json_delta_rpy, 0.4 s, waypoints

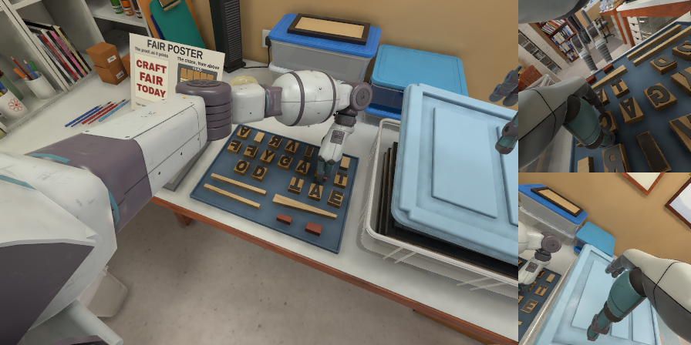R 651 -168 1198, 0 0 -100, 100 0 0, 119, tips 21 -14 152, 30 130 154, 6 130 155. L 702 98 820, -3 0 -100, 98 19 -3, 29, tips 21 -23 153, 22 -92 155, 8 -54 93. Camera 163 37 1466, 52 30 -80, 50 -87 0

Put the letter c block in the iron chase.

{"right": {"position": {"x": 0.1, "y": 0.1, "z": 0.0}, "thumb": {"thumb_x": -0.1, "thumb_y": 0.1, "thumb_z": 0.0}, "index": {"index_x": 0.0, "index_y": -0.1, "index_z": 0.0}, "middle": {"middle_x": 0.0, "middle_y": -0.1, "middle_z": 0.0}}, "left": {"position": {"x": 0.1, "y": 0.0, "z": 1.9}, "grip": 0.10, "thumb": {"thumb_x": 1.3, "thumb_y": -13.8, "thumb_z": -2.2}, "index": {"index_x": 2.2, "index_y": 13.8, "index_z": -2.2}, "middle": {"middle_x": 0.1, "middle_y": 0.1, "middle_z": -6.4}}}
